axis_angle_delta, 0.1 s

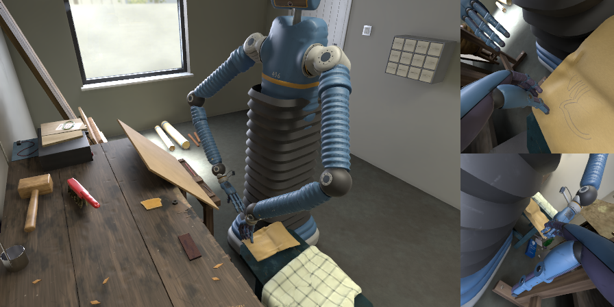R 276 -98 410, -2 21 -98, 9 97 21, 116, tips 16 -20 141, 26 152 119, 4 172 118, -17 156 119. L 345 163 373, 3 26 -96, 11 96 26, 35, tips 14 -31 144, 23 -82 142, 6 -81 142, -10 -82 138. Camera 1141 1066 1569, -51 -71 -48, -81 58 1

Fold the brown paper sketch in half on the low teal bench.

right position: 0.0 0.0 0.0; rotation: -0.71 -0.70 0.07 0.1; thumb: 0.0 0.0 0.0; index: 0.0 0.0 0.0; middle: 0.0 0.0 0.0; ring: 0.0 -0.1 0.0
left position: -0.1 0.2 0.1; rotation: -0.99 0.15 0.00 9.0; gripper: 3.3; thumb: 0.1 -0.2 0.0; index: 0.0 0.0 0.0; middle: 0.0 0.1 0.0; ring: 0.0 0.0 0.0
